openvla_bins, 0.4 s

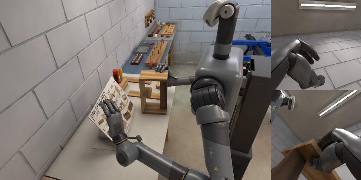R 168 -114 1203, -51 46 -72, 1 -84 -55, 9, tips 16 34 123, 25 60 125, 6 59 124, -14 58 121. L -123 77 804, -55 -51 67, -3 81 59, 41, tips 17 -18 123, 26 -76 125, 6 -76 124, -15 -77 121. Base. Camera 892, -8 -82 -57

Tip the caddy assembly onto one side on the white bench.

127 130 122 133 128 128 0 128 128 128 128 128 128 128 128 128 128 128 128 128 128 128 128 128 128 111 128 128 128 128 128 128 128 128 128 128 128 128 128 128 128
